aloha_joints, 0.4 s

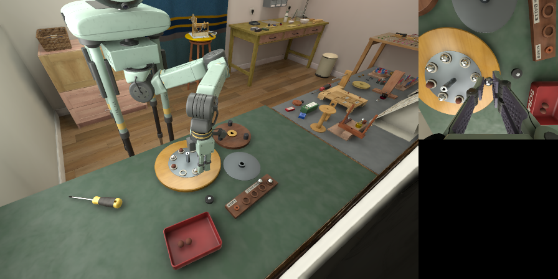R joints -57 110 85 104 70 90 -127, 706 20 93, 1 0 -100, 98 -19 1, 16. Torso joints 600. Base. Camera 1083 -218 619, -61 43 -67, 56 83 2
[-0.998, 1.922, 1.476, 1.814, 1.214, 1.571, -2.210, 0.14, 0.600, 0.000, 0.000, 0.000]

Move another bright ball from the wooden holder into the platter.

[-0.995, 1.891, 1.429, 2.001, 1.219, 1.560, -2.405, 0.08, 0.599, 0.000, 0.000, 0.000]
